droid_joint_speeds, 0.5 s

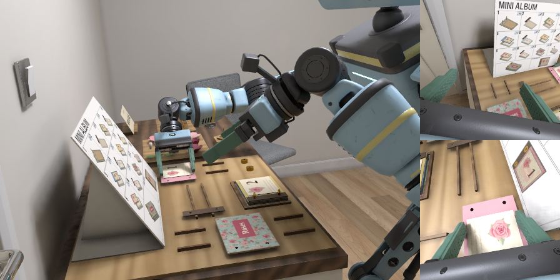R joints 96 21 -54 38 -79 87 -87, 659 -178 34, -7 70 -71, 99 10 0, 85. L joints 70 57 -15 123 -119 79 22, 556 310 257, 77 -27 -58, -34 -94 -1, 110. Torso joints 395. Base. Camera 604 1015 482, -4 -96 -29, -100 6 -7

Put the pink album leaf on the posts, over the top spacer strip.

[-0.06, 0.17, 0.02, 0.51, 0.02, -0.03, 0.35, 0.30, 0.00, 0.00, 0.00, 0.00, 0.00, 0.00, 0.00, 0.00, 0.000, 0.000, 0.000, 0.000]
